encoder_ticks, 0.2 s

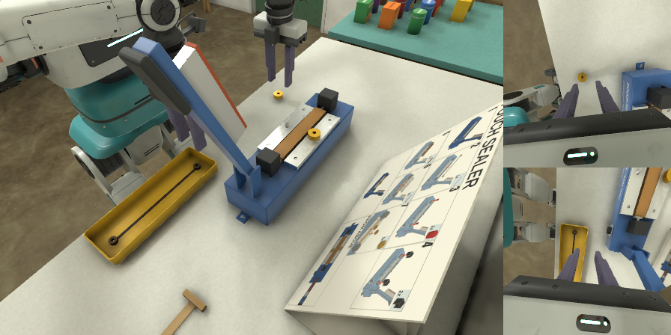R joints 120 23 -102 106 -63 84 -16, 383 -55 954, 0 0 -100, 100 7 0, 38. L joints 116 78 -108 133 99 -91 -29, 321 305 877, 1 0 -100, 99 10 1, 43. Torso joints 269. Camera 804 -300 1385, -48 46 -75, 74 67 -6
3414,2311,890,3251,1330,3000,1866,38,3369,2930,815,3562,3170,1013,1714,43,269

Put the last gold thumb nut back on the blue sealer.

3414,2311,890,3251,1329,3000,1866,38,3356,2969,806,3584,3147,1012,1690,43,269
